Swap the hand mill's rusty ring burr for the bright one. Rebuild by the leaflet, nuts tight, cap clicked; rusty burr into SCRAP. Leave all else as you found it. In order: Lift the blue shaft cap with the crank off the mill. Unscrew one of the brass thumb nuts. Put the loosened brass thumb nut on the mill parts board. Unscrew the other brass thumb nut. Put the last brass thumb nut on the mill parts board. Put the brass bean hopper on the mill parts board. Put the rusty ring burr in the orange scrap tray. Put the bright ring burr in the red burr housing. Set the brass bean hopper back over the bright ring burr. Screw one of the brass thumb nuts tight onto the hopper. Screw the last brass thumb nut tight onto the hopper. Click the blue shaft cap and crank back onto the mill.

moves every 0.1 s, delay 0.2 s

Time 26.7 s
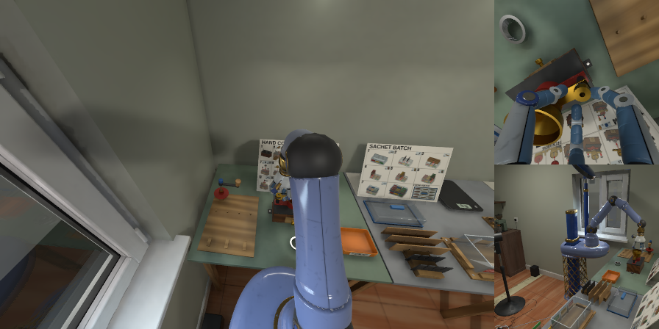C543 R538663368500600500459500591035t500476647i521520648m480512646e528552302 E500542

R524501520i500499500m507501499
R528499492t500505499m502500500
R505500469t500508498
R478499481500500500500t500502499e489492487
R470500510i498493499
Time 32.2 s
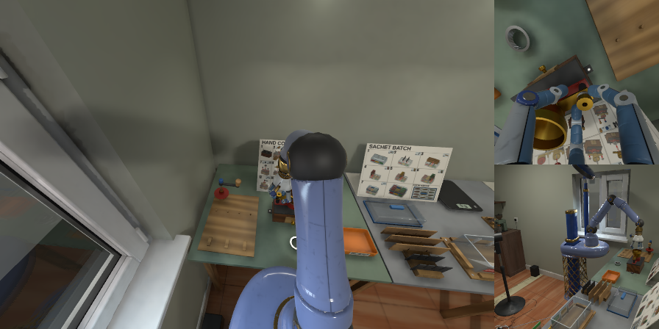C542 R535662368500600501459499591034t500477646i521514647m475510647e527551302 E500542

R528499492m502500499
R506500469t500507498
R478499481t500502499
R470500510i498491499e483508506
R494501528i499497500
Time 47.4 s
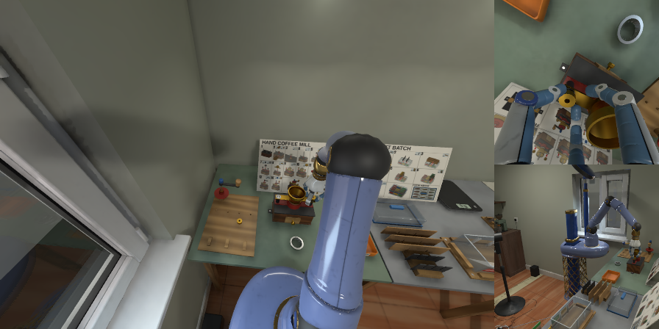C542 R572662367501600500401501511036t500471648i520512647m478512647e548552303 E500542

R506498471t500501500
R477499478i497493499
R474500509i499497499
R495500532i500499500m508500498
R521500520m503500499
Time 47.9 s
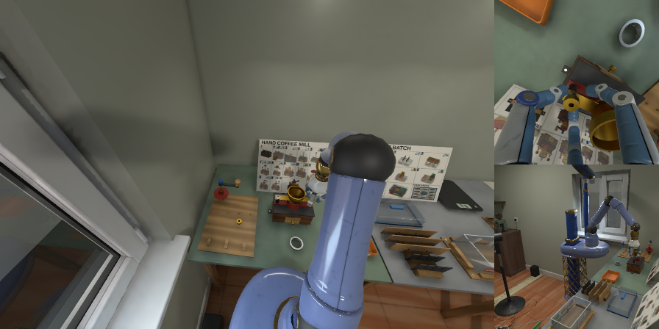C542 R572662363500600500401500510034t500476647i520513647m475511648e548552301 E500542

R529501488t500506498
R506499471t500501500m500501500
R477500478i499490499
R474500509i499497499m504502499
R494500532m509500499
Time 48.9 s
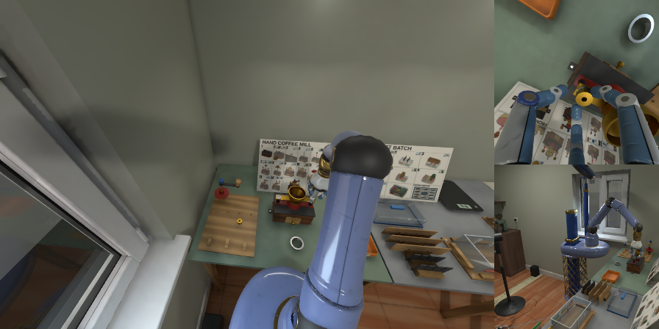C542 R579662366500600500401500511034t500477647i522517647m479512647e551555305 E500542

R494500532i500499500m508500498e496516522
R520500520t500503499m503500499
R530501488t500506499m501500500
R506498471t500502500
R477499478i497493499
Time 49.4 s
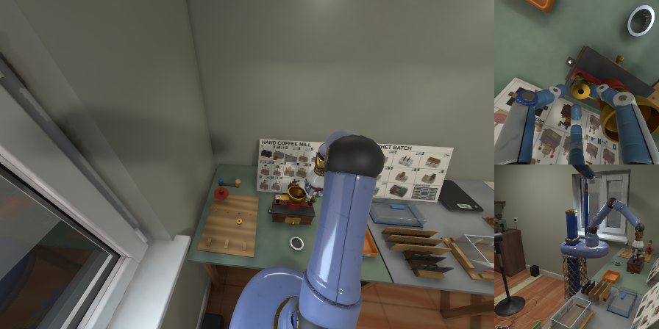C543 R576662369500600499401500510035t500475647i520520647m479511646e549555306 E500542

R474500509i499497499
R495500532i500499500m508500498
R521500520m503500499
R529501489t500505498
R506499471m500501500
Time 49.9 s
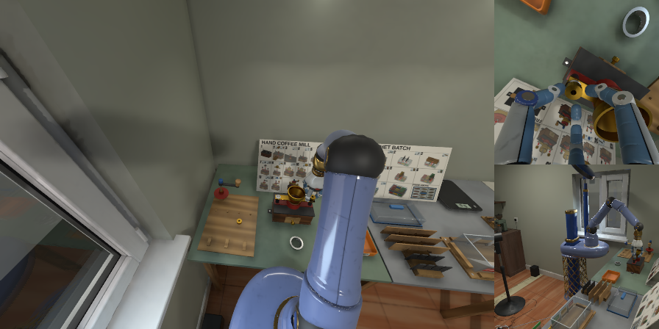C542 R573662371500600500401500510033t500474647i521512647m479511647e547554305 E500542

R477500478i497493499
R473500509i499497499
R494500532m509500498
R521500520m503500499
R530501489
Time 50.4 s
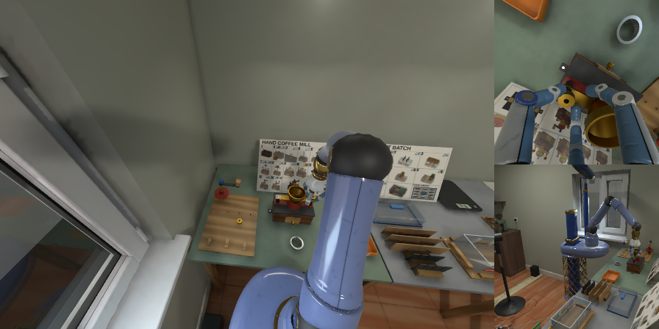C542 R572662367501600500401501511036t500470648i520512647m478512647e548552303 E500542

R506498471t500501500
R477500478i498491499
R474500509m504502500e487500505
R495499532i499500500m508500499e497515523
R521500520m503500500e509512514
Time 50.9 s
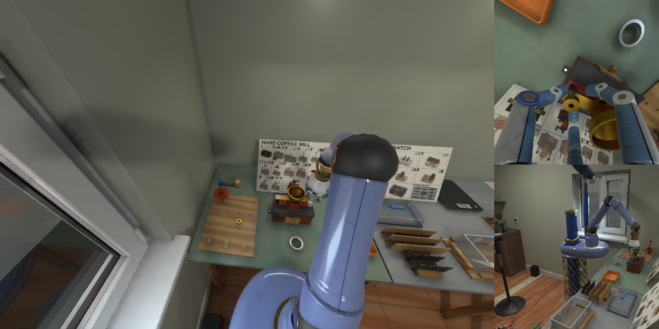C542 R571662363500600500401500511034t500476647i521512646m475511647e549551301 E500542

R533501490t500505498m501500500e515502497
R527499481t500501500e511497492
R515500491i497491499
Ri499496499
hold
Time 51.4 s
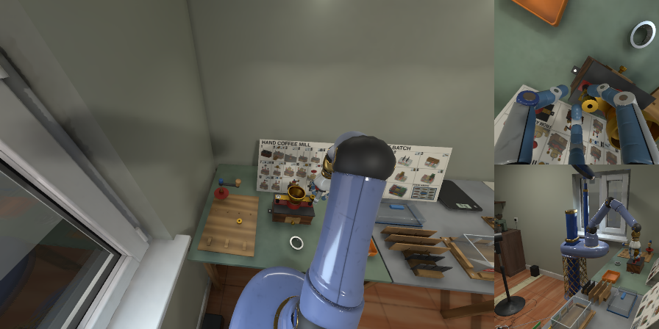C542 R581662366500600500401500510032t500476647i521514647m480512647e551554305 E500542

hold
hold
R479500491i500501500
R461500486
R470499509
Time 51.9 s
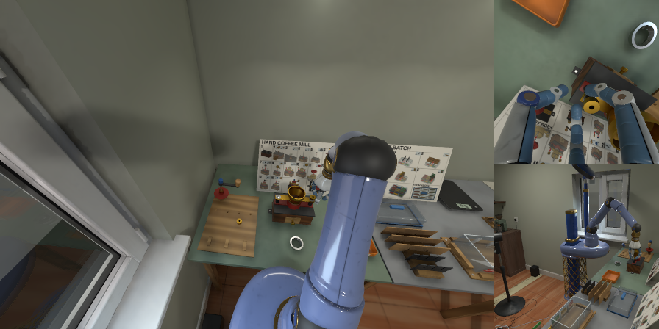C542 R581662365500600500401500510031t500476647i521511646m480512647e551554304 E500542

R494500532
R520500520t500503499m503501499
R530501488t500505498
R506499471t500501499i500497500
R475500480i497493499
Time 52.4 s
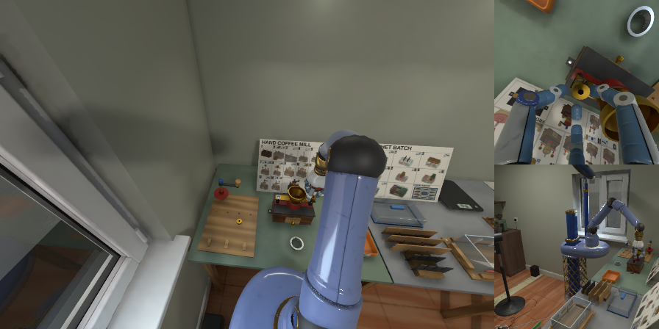C543 R576662369500600499401500510035t500476647i522518647m479512647e549555305 E500542

R472500509i499498500
R495500532m507500499
R521500520m502499500
R530501489t500506499
R506499472t500501500
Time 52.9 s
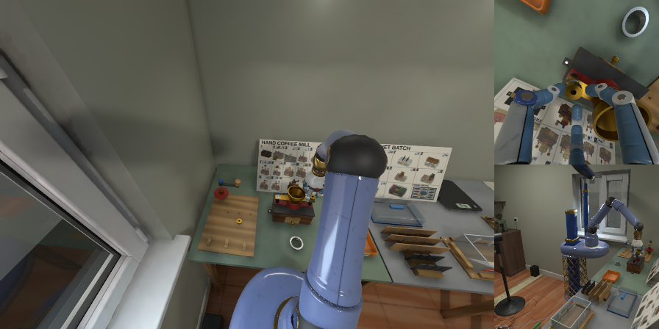C542 R572662371500600500401500510033t500474647i521512647m479512646e548554305 E500542

R476500479i497493498
R473500509i498498499e486500504
R493499532m507501498
R507500521m502500499
R509500492t500506498
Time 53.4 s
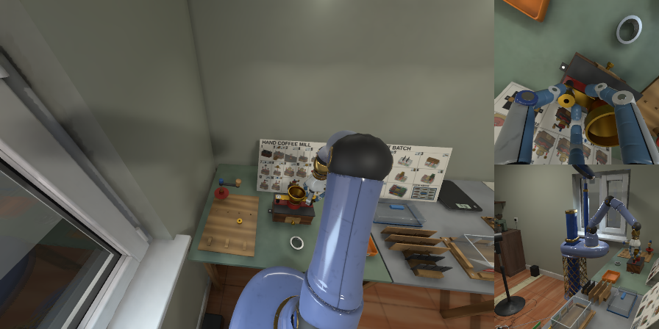C542 R572661367501600500401501511036t500470648i521511646m479512647e548552303 E500542

R507497484t500502499
hold
hold
R500499500
Rt500501500i498499500m501499500
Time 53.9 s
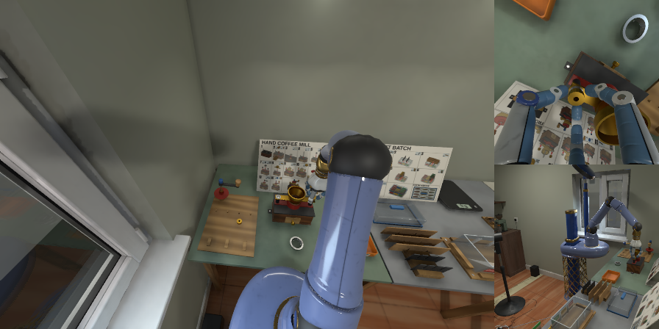C542 R574662367500600500401500510030t500477646i520512646m480512646e548553303 E500542

Rt500503500i496498500m503498500
hold
R500500500t500503500i496498500m503498500
Rt500504500i496498500m504498500
Rt500499500i501500500m504498500
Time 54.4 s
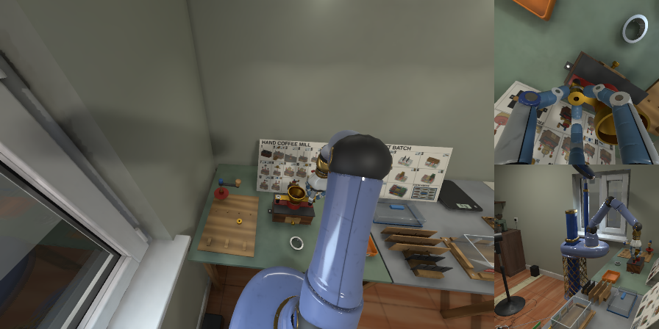C542 R574661367500600500401500510024t500479646i517510647m483510646e548553303 E500542

Rt500502499i496497498m503498498
Rt500509496i487492493m511493494
Rt500513495i483491491m514492492
Rt500512495i485492492
Ri486491492
hold
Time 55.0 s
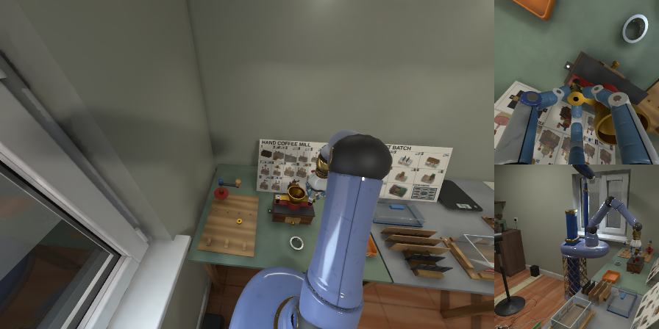C542 R574661367500600500401500510020t500481646i515510646m485509646e548553303 E500542

Rm513492493
hold
hold
R500498500
R500497500
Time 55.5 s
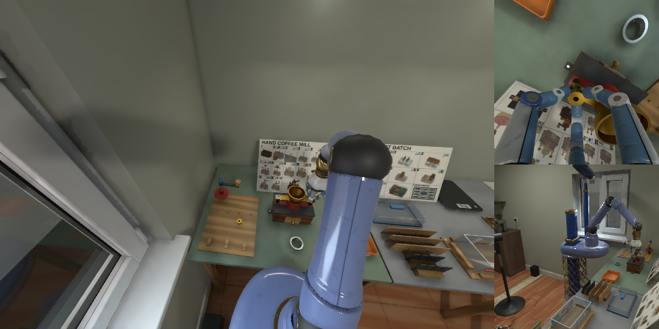C542 R574661367500600500401500510020t500481646i515510646m485509646e548553303 E500542

hold
Ri487490493
R500499500
hold
R500496500
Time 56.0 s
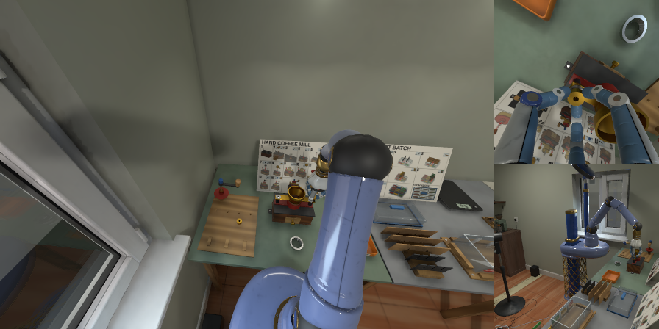C542 R574661367500600500401500510020t500481646i515509646m485509646e548553303 E500542

R500493500
R499484498
R495475495
R484469487
R473471479t500512494i486489491m513491492
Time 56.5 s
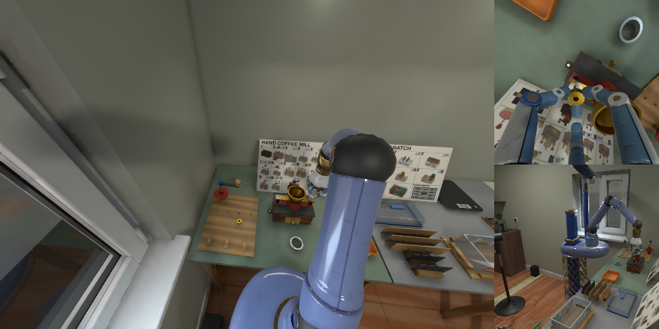C542 R574656366500600500401500510020t500481646i515509646m485509646e548552301 E500542

R463482475
R457495475t500514493i484488490m515490491
R454510480t500516492i482488489m517490490
R454520485t500517492i481487488m518489489
R454527491
